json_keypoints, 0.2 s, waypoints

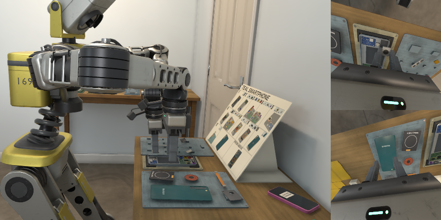R 374 -217 126, 0 0 -100, -6 100 0, 40. L 334 50 41, 7 1 -100, -4 100 1, 21. Base. Camera 308 -992 423, 5 97 -22, 100 -4 5
{"right": {"points": [373.6, -216.9, 246.1, 375.5, -246.9, 126.1, 371.7, -187.3, 126.1]}, "left": {"points": [325.9, 49.1, 161.2, 333.6, 70.7, 41.6, 335.4, 29.6, 41.4]}, "base": [0.0, 0.0, 0.000]}

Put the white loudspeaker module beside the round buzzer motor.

{"right": {"points": [373.6, -216.8, 246.1, 375.5, -246.8, 126.1, 371.8, -187.2, 126.1]}, "left": {"points": [326.4, 43.2, 151.5, 326.0, 63.1, 31.5, 328.1, 23.2, 31.5]}}
